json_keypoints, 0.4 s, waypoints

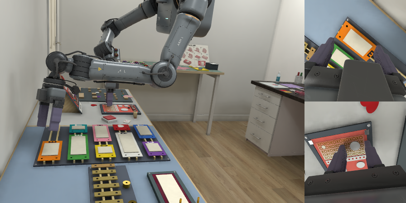R 307 -128 854, 0 0 -100, 0 -100 0, 43. L 567 390 927, 13 30 -95, 45 -87 -21, 94. Base. Camera 475 1273 1276, -27 -92 -27, -96 25 10
{"right": {"points": [306.9, -127.9, 973.8, 306.9, -96.3, 853.9, 306.8, -158.9, 853.7]}, "left": {"points": [550.8, 354.6, 1040.3, 592.0, 340.5, 914.7, 541.1, 439.7, 938.7]}, "base": [0.0, 0.0, 0.000]}

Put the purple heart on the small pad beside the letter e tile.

{"right": {"points": [316.3, -175.0, 1000.9, 313.6, -143.4, 881.0, 319.2, -205.7, 880.8]}, "left": {"points": [550.7, 354.6, 1040.1, 591.9, 340.5, 914.6, 541.1, 439.7, 938.5]}, "base": [-0.2, -0.2, 0.000]}
